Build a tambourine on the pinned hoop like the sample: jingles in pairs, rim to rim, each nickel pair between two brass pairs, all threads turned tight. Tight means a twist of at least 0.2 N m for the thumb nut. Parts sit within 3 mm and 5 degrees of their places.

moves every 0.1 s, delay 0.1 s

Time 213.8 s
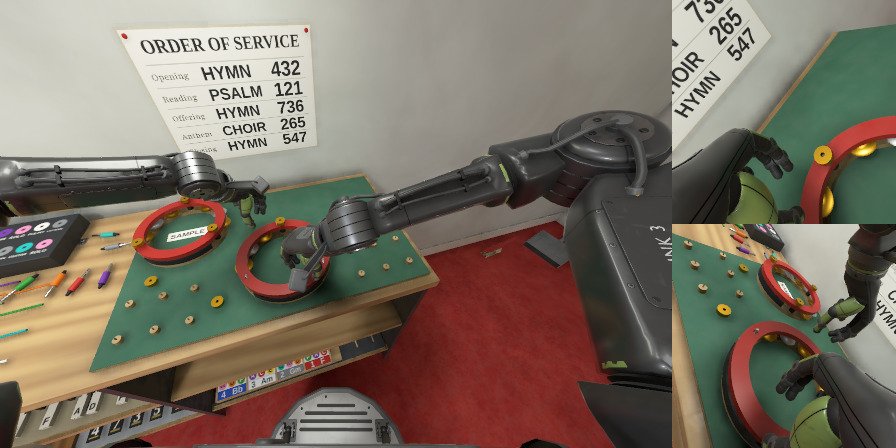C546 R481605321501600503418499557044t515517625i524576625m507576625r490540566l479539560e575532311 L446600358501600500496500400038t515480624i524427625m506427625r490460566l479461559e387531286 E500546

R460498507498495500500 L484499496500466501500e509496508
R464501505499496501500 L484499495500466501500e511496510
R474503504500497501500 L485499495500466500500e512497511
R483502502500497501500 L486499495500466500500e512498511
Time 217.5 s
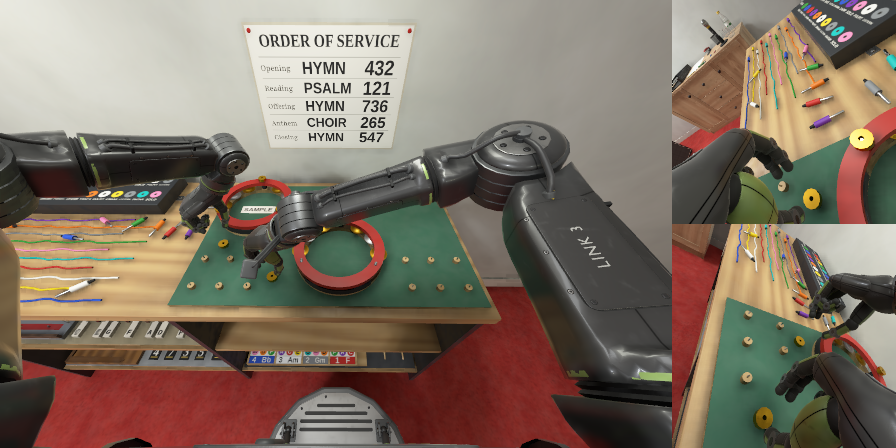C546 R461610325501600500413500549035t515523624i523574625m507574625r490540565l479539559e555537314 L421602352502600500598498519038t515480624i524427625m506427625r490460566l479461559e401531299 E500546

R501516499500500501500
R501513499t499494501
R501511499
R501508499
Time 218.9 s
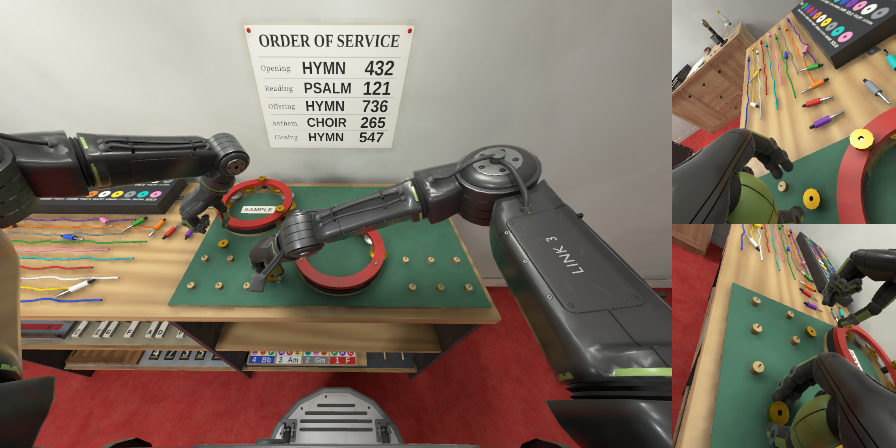C546 R460620326500600500413500549020t515528625i524563626m507564627r490540566l479539560e554544315 L421602352502600500598498519038t515480624i524427625m506427625r490460566l479461559e401531299 E500546

Rt501510497i499499499m499496497r500500497l501500497
R501498499i499497499
R501494499t500510498i499495499m500493498r500500497l501501497e497492499
R501488499r500500497e499489499
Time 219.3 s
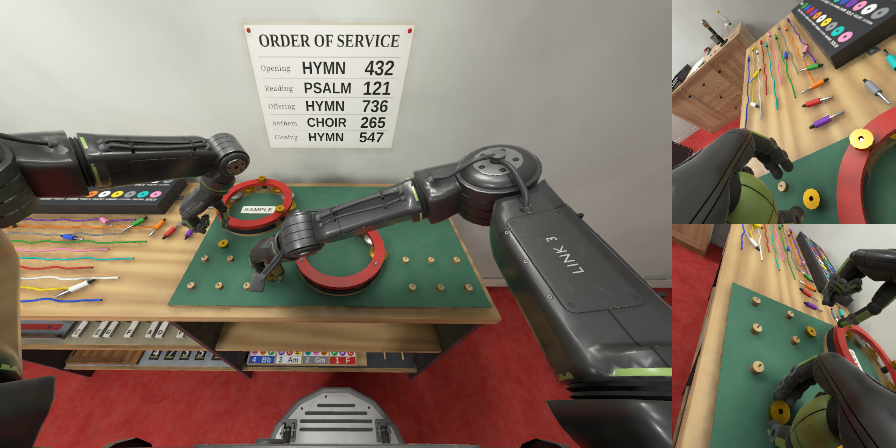C546 R460619325500600500413500549019t516530624i523565625m506565625r490540563l479539557e554544315 L421602352502600500598498519038t515480624i524427625m506427625r490460566l479461559e401531299 E500546

R505479499500499500500r500500497l500500498
R511470500500497500500t500510497r500500497l500500498
R520465499500496500500
R529464500500496500500r500501497l500501498
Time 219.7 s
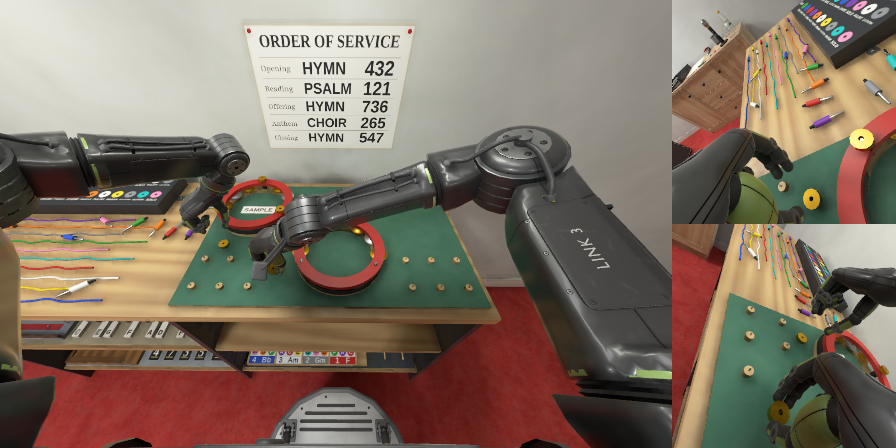C546 R464610326500600500412500547019t515530624i523564625m506564626r491540559l479540554e557537314 L421602352502600500598498519038t515480624i524427625m506427625r490460566l479461559e401531299 E500546

R538473500500495500500
R545485500500495500500e545489488
R549494501500495500500r499501499l500501499e546496486
R550498501500495500500e545504485
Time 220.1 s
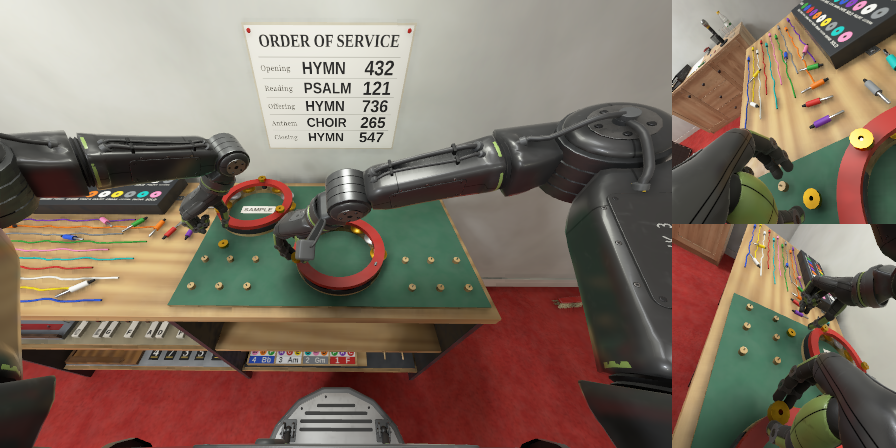C546 R481600326500600500409500541019t515530624i523564625m506564626r491541557l479541552e574529310 L421602352502600500598498519038t515480624i524427625m506427625r490460566l479461559e401531299 E500546

R550499501500495500500e546506482
R550500501500495499500t499510497r500501499l500501499e544507479
R549500501500495499500e542510477 L501499499
R548501501500495500500e539512475
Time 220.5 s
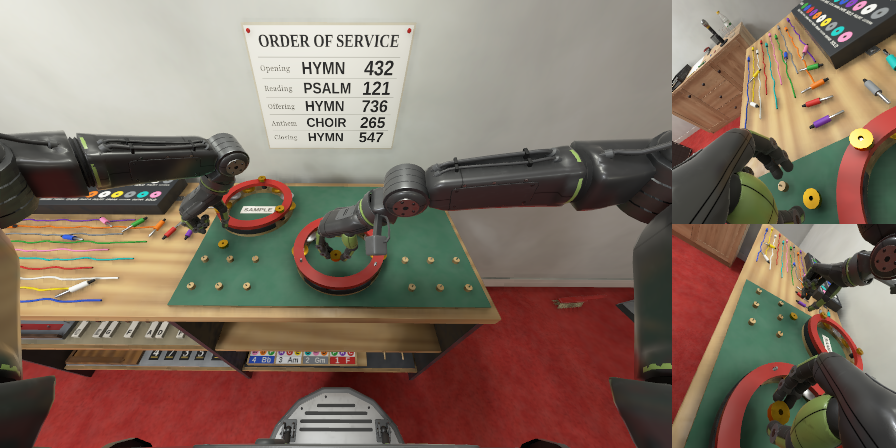C546 R503600327500600500406500533019t515530624i523564625m506565626r490542556l478542551e595532302 L421602352502600500598498519038t515480624i524427625m506427625r490460566l479461559e401531299 E500546

R544502501501495500500
R537504500500496499500
R526503500500497499500
R517502501
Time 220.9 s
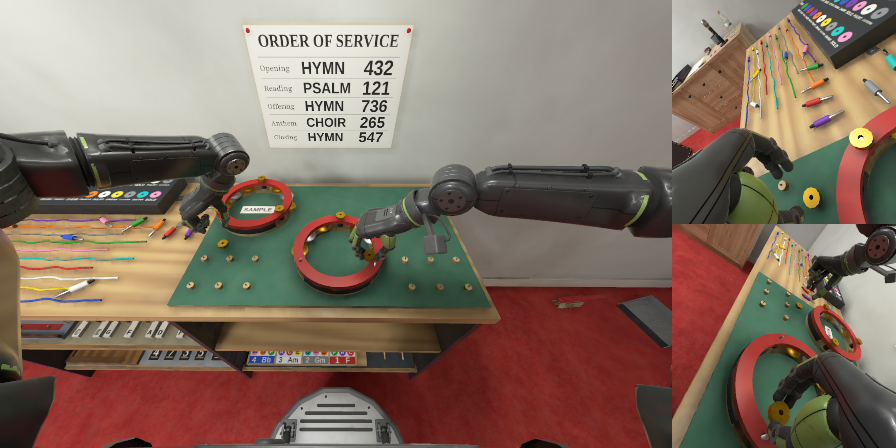C546 R521601328500600500404500527019t514530624i523564625m506565626r490542556l478542551e610537292 L421602352501600500598499519038t515480624i524427625m506427625r490460566l479461559e401531299 E500546

R509501500
hold
hold
hold
R499498499500499500500
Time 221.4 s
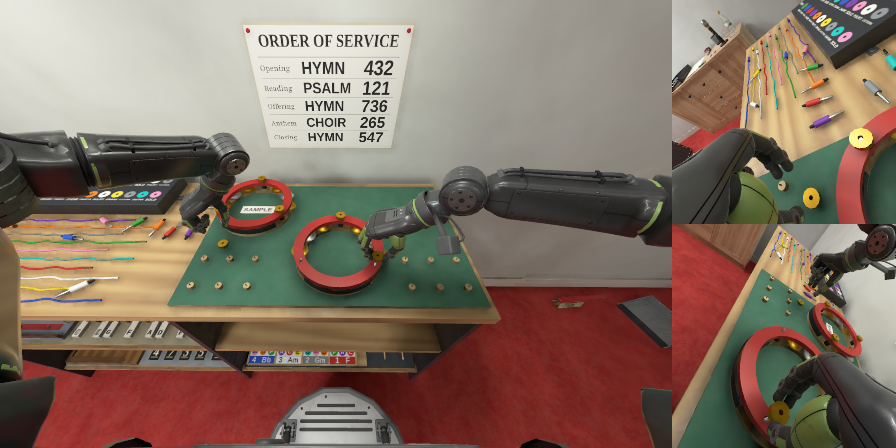C546 R524602328500600500403500526019t514530624i523564625m506565626r490542556l478542551e613539289 L421602352501600500598499519038t515480624i524427625m506427625r490460566l479461559e401531299 E500546

R500499499 L500500499
R501505500 L500503499
R501510501 L500508499
R500509500 L501513499500500501500
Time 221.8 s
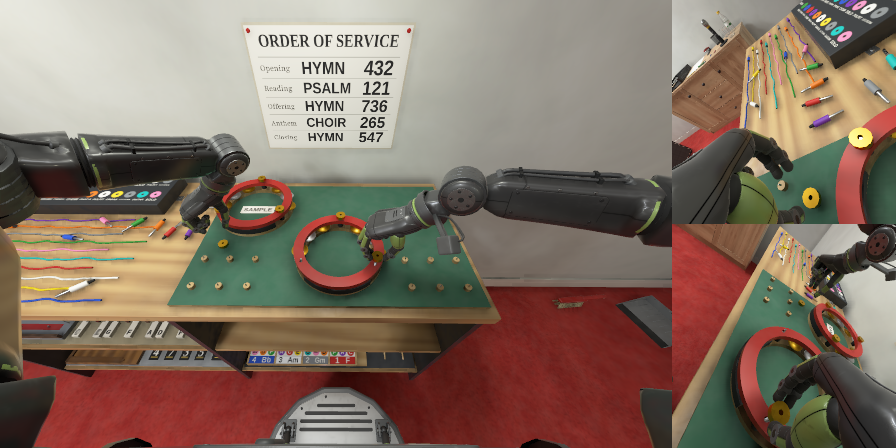C546 R524603328500600500403500525019t514530624i523564625m506565626r490542556l478542551e613540289 L421603352501600500598498519038t515480624i524427625m506427625r490460566l479461559e401532299 E500546

R500507499 L501516499
R500505499 L501514499500500501500
R500504499 L500511498
R500503499e499498501 L500512498
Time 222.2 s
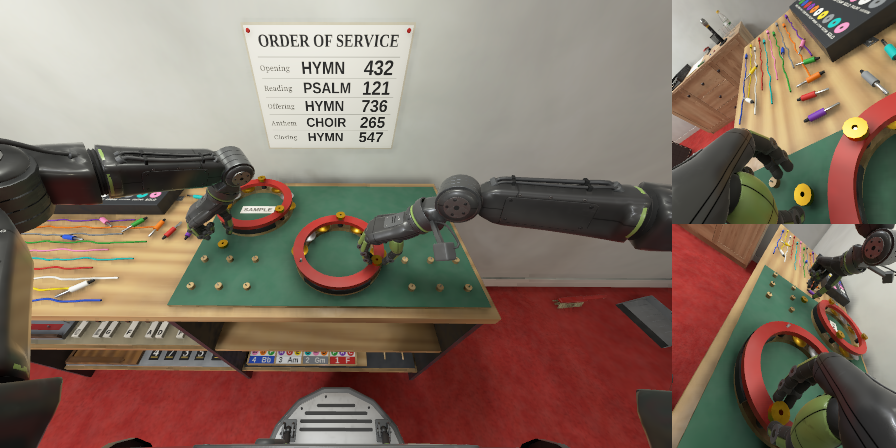C546 R524607328500600500403500525019t514530624i523564625m506565626r490542556l478542551e613541289 L421609352500600500598500519038t515480624i524427625m506427625r490460566l479461559e402535300 E500546

R500503499 L500515499
L500514500
L500511500
L500508499
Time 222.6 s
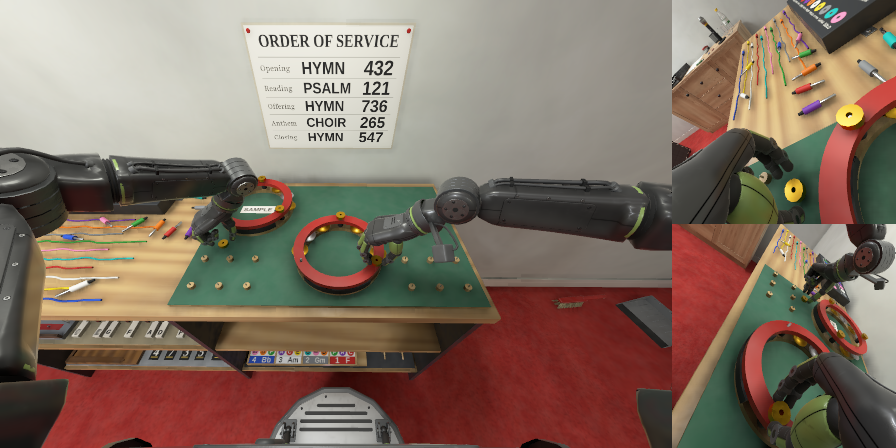C546 R524607329500600500403500525019t514530624i523563625m506564625r490542556l478542551e613541290 L421615353500600500598500519038t515480624i524427625m506427625r490460566l479461559e403538302 E500546

L500504499
hold
hold
hold
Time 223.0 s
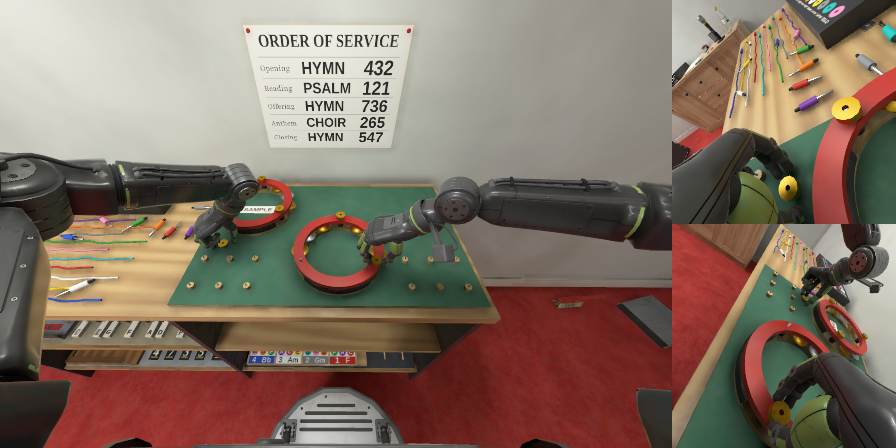C546 R524607329500600500403500525019t514530624i523563625m506564625r490542556l478542551e613541290 L421618352500600500598500519038t515480624i524427625m506427625r490460566l479461559e403540302 E500546

R500502499500506500500t500512497i500496499r500501500
R500502499500513500500t501513497m500493498
R500502498499521499500m500493497e502496498
R501502498499528499500e502507499
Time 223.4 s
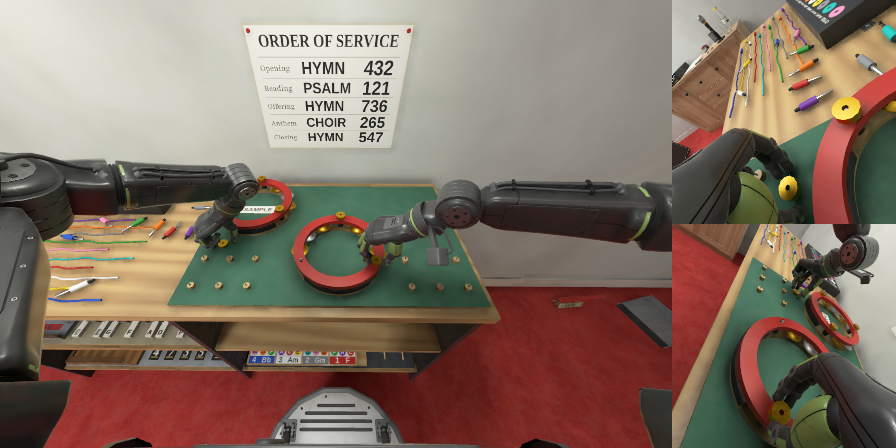C546 R524607329500600501408500538018t514530624i524563625m506564625r490543556l478542551e613540289 L421618352500600500598500519038t515480624i524427625m506427625r490460566l479461559e403540302 E500546

R501502498499532500500
R500501497499535500500m500491497
R500499498499538500500
R500499498500542500500
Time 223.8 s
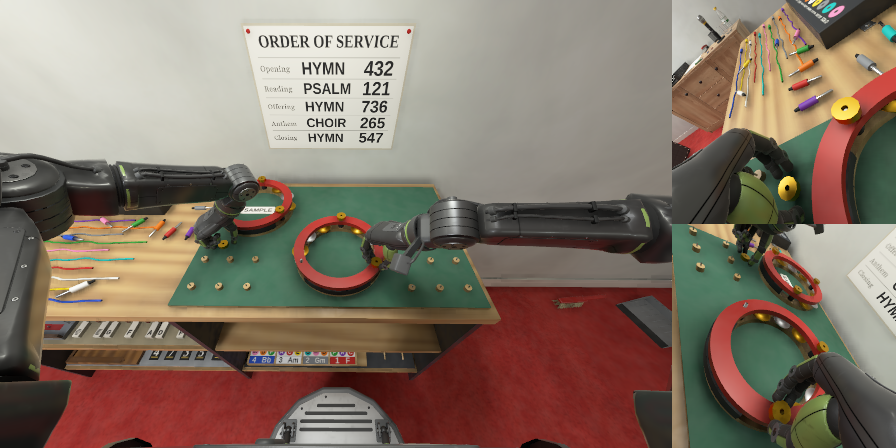C546 R524609328501600499437501578018t514531624i524564625m507566626r490543556l478542551e613543290 L421619352500600500598500519038t515480624i524427625m506427625r490460566l479461559e403540302 E500546

R500500498500545500500
R501500499500545500500e466503528
R501500499499546500500
R501500499499546500500 L500499499
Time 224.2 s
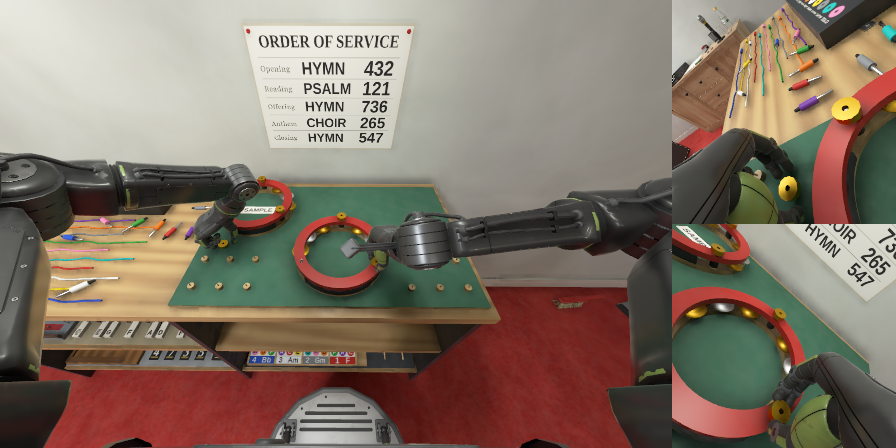C546 R524608329499600500500500600018t515531624i524564625m507566626r490543556l478542551e603545299 L421618352500600500598500519038t515480624i524427625m506427625r490460566l479461559e403540302 E500546

R501501498499545499500e457501524
R501501498499545499500e456486520
R501501498499544500500e458474514
R501501497499530500500e473482508
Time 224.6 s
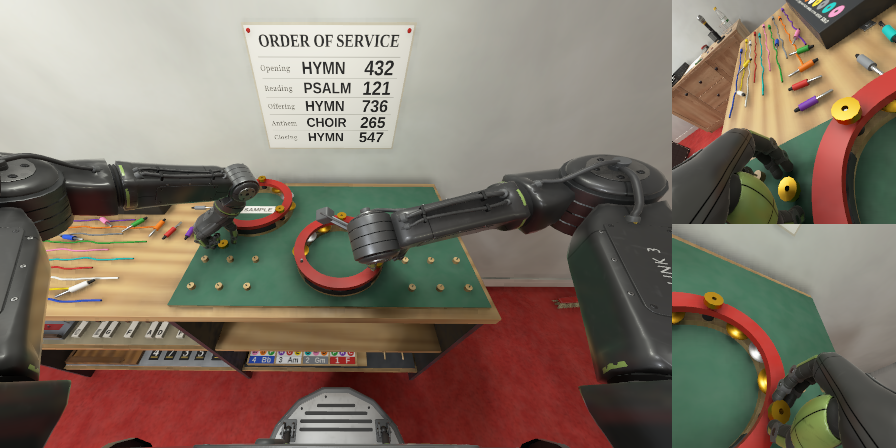C546 R524608329499600501563500577018t515531624i524564625m507565626r490543556l478542551e585544309 L421618352500600500598500519038t515480624i524427625m506427625r490460566l479461559e403540302 E500546

R502500497499512499500
R502501498
hold
hold
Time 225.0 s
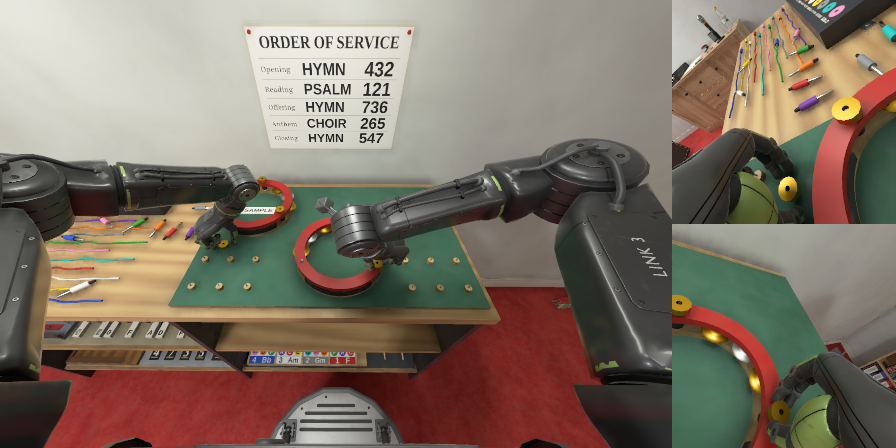C546 R524609328500600500577500564018t515531624i524563625m507565625r490543556l478542551e577540312 L421619352500600500598500519038t515480624i524427625m506427625r490460566l479461559e403540302 E500546

R502499499500494501500e503491497
R502497499500486501500e506482494
R502497499500482500500
R501496500500482500500
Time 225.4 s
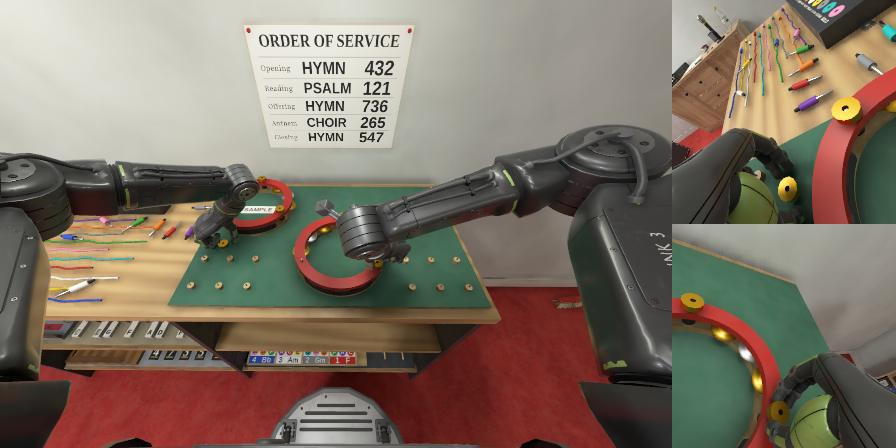C546 R524608328500600500567500574018t516530624i524563625m507564625r490543556l478542551e579535310 L421618352500600500598500519038t515480624i524427625m506427625r490460566l479461559e403540302 E500546

R501496500500482500500e513494494
R501496500501482500500e514493493
R500495499501482500500e516500493
R500495499500482500500
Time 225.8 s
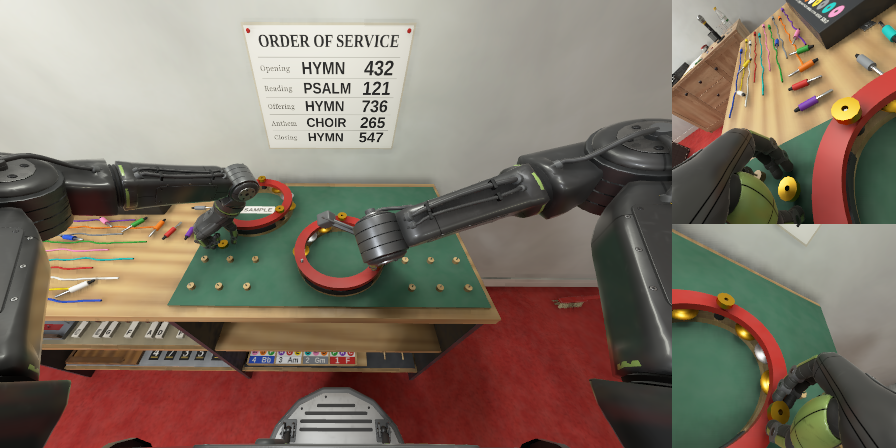C546 R524607329500600500545500589018t516530624i524564625m507564626r490543556l478542551e584533308 L421618352500600500598500519038t515480624i524427625m506427625r490460566l479461559e403540302 E500546

R501496499500482501500
R501496500501482501500
R501496500501483500500t498512496i499495498m499492497
R500496499500483500500
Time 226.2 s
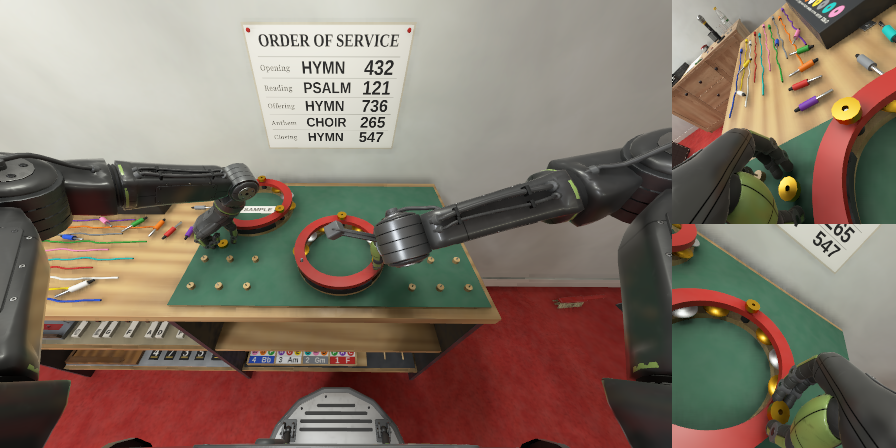C546 R524606329500600500519500598018t516531624i524564625m507564626r490543556l478542551e592533304 L421618352500600500598500519038t515480624i524427625m506427625r490460566l479461559e403540302 E500546

R500496499500482500500
R500496500501482500500e516497489
R501496499500483500500
R501496499500483501500
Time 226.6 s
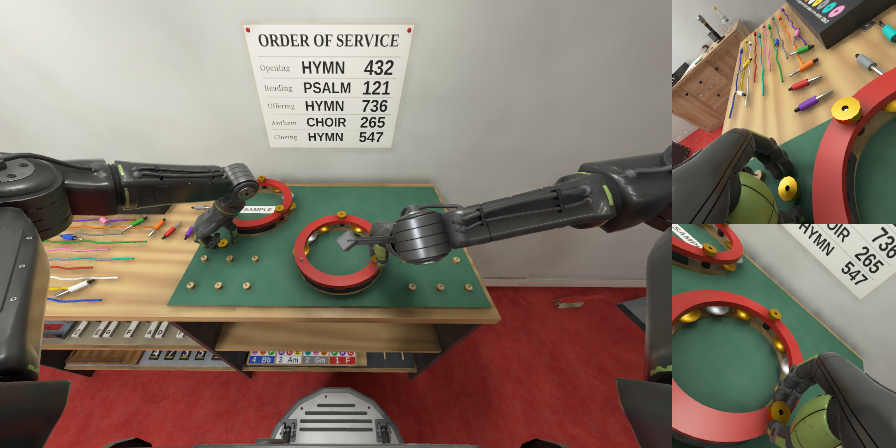C546 R524605329500600500492500600018t516531624i524563624m506565626r490543556l478542551e598533300 L421618352500600500598500519038t515480624i524427625m506427625r490460566l479461559e403540302 E500546

R500496499501482501500
R500496500501482500500
R500496500500482500500
R500496500500483500500e511495490
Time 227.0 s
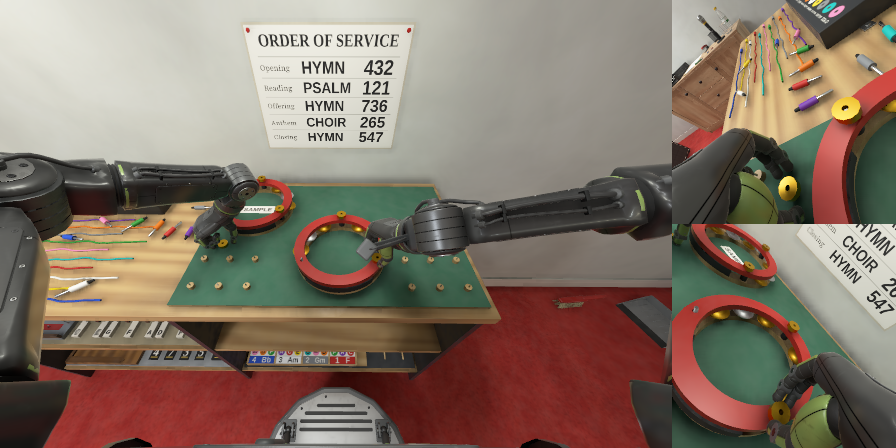C546 R524605329500600500468500595018t515531624i524563624m506565626r490543556l478542551e605533295 L421618352500600500598500519038t515480624i524427625m506427625r490460566l479461559e403540302 E500546

R500496499500483500500
R500496499500482500500
R500496499501482500500t498511497i499495499
R500496500501482500500
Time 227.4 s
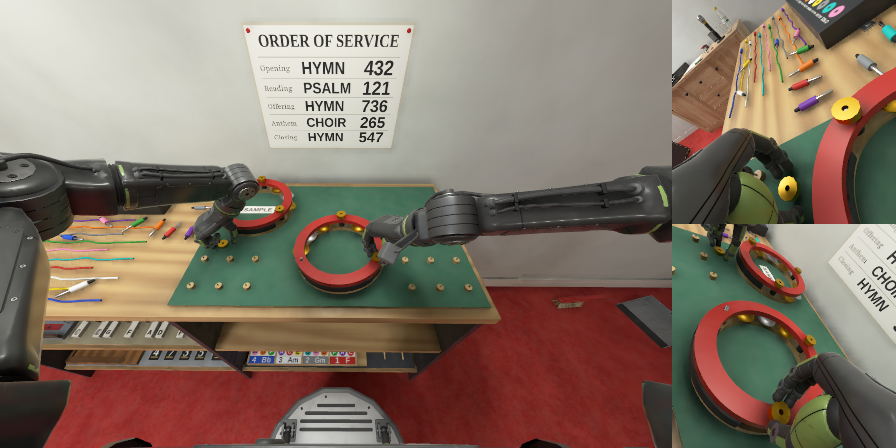C546 R524604329501600499441501581018t515531624i524563624m506565626r490543556l478542551e609532291 L421618352500600500598500519038t515480624i524427625m506427625r490460566l479461559e403540302 E500546

R500496500500482501500
R500496500500483501500
R501496500501483500500e499495498
R500496500501482500500
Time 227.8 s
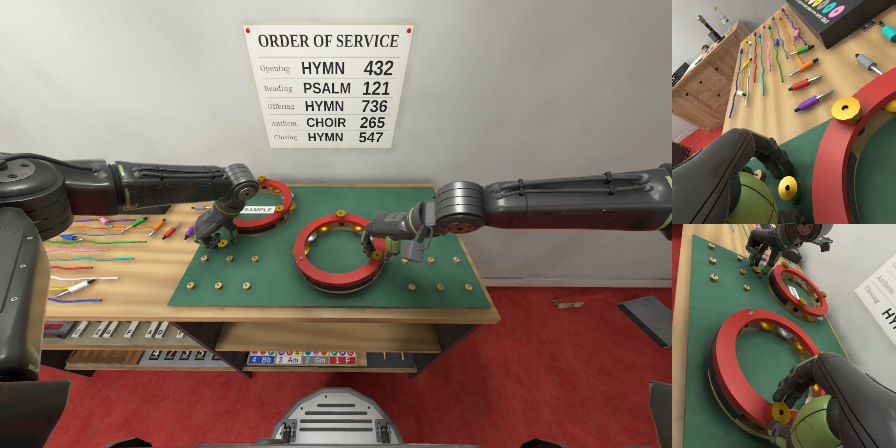C546 R524603330500600499422501562018t514531624i523563625m506565626r490543556l478542551e611531289 L421618352500600500598500519038t515480624i524427625m506427625r490460566l479461559e403540302 E500546

R500496499501482500500
R500496500501482500500
R501498500500482499500
R500498500500483500500
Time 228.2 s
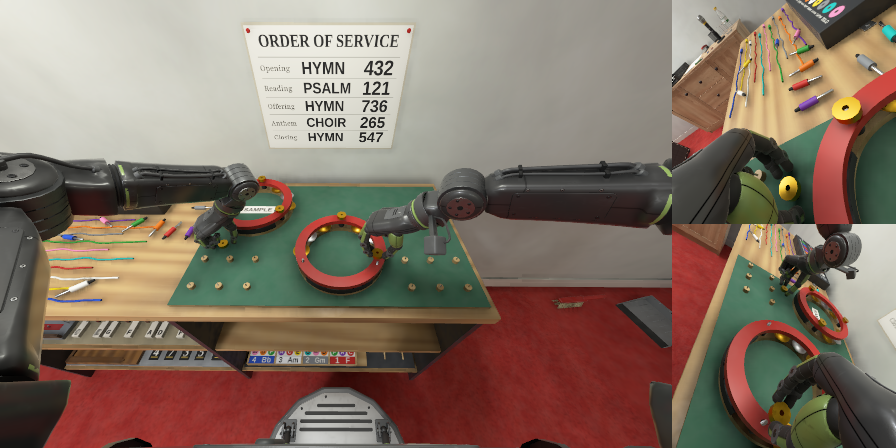C546 R524602330501600500408501539018t513530624i523563625m506565626r490543556l478542551e611531289 L421618352500600500598500519038t515480624i524427625m506427625r490460566l479461559e403540302 E500546

R500499499500489500500
R500499499501495500500
hold
R500499498500500500500
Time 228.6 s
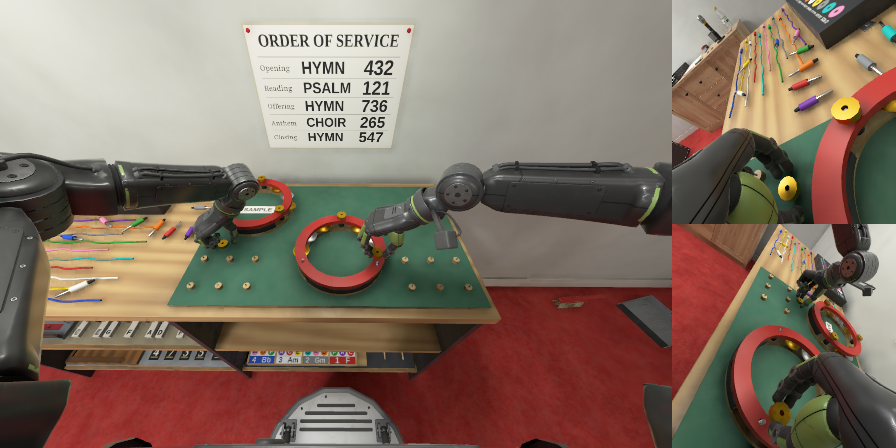C546 R524602330501600500403501525018t513530624i523563625m506565626r490543556l478542551e611535290 L421618352500600500598500519038t515480624i524427625m506427625r490460566l479461559e403540302 E500546

hold
Rt501512497
R501501498500500501500
R503506496499500503500e504504497
R505509495499500503500
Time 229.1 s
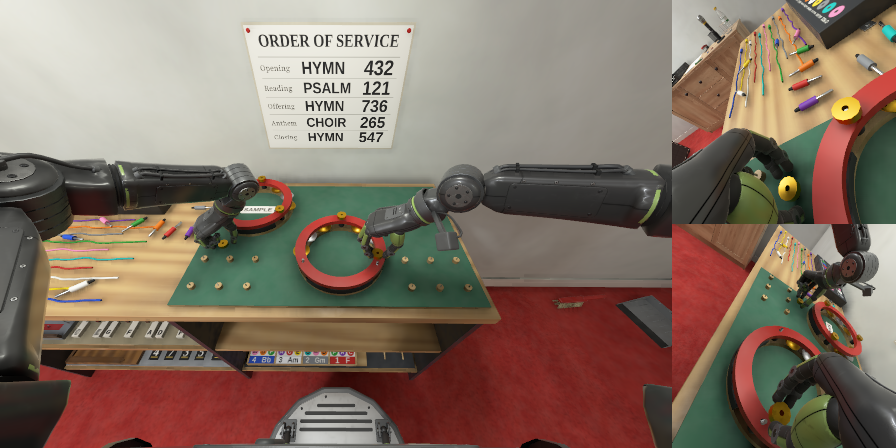C546 R524603330499600500403500525018t514530624i523563625m506565626r490543556l478542551e612535289 L421618352500600500598500519038t515480624i524427625m506427625r490460566l479461559e403540302 E500546

R503506497
R501503498
R500503499
R500503499
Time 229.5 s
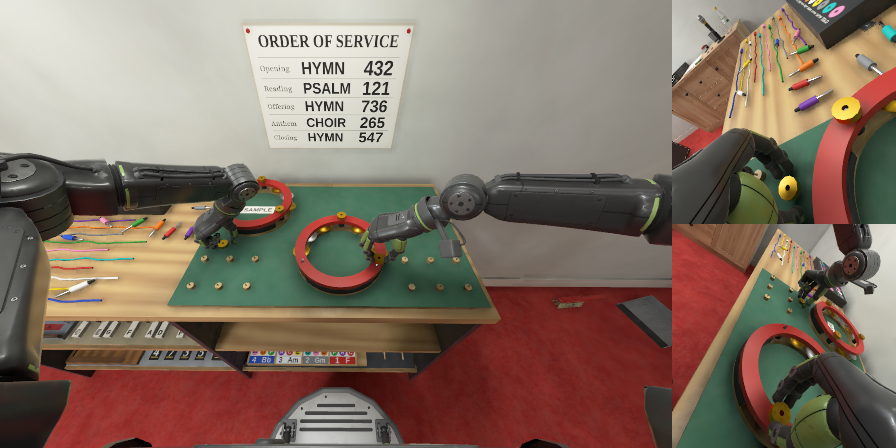C546 R525606329497600499403498525018t514530624i523563625m506565626r490543556l478542551e613537288 L421618352500600500598500519038t515480624i524427625m506427625r490460566l479461559e403540302 E500546

R500503500
R500503499
R500503499
R500503499t502512497
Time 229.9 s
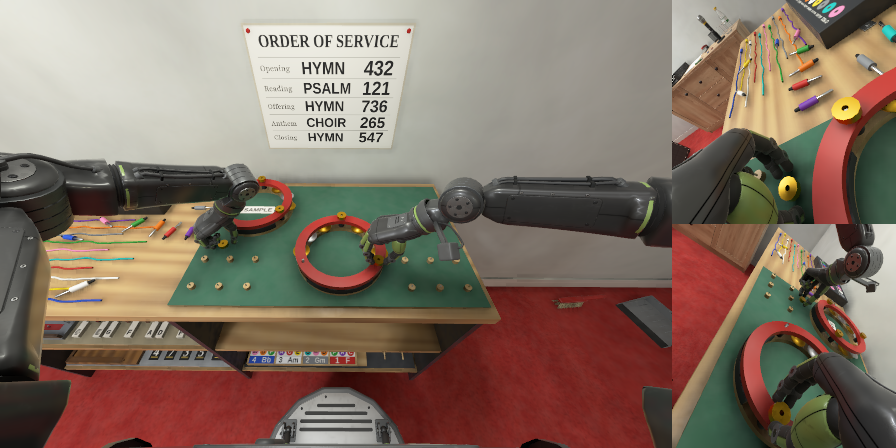C546 R525608329497600499403498525018t514530624i523563625m506565626r490543556l478542551e613538289 L421618352500600500598500519038t515480624i524427625m506427625r490460566l479461559e403540302 E500546

hold
hold
R500499498500506500500
R500499498499513500500
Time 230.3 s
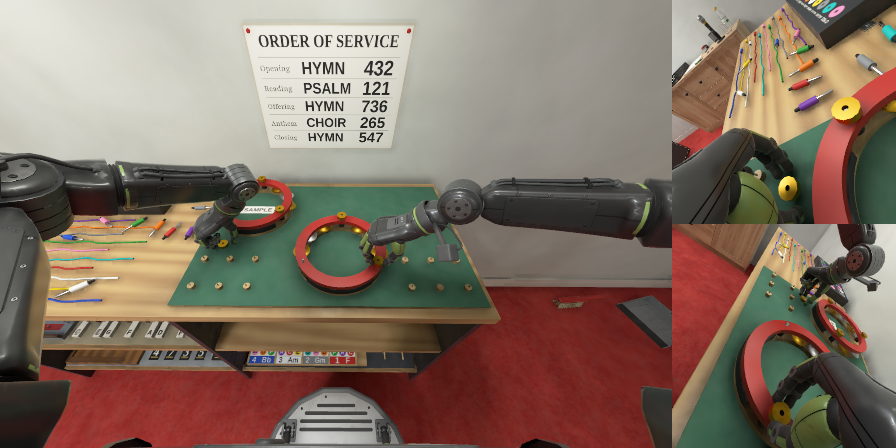C546 R525608329497600499403498525018t514531624i523562625m506565626r490543556l478542551e613538289 L421618352500600500598500519038t515480624i524427625m506427625r490460566l479461559e403540302 E500546

R500500498499519500500
R500500497499524500500e500496498
R500500497499527500500e504511498
R500500497498531499500e503520502
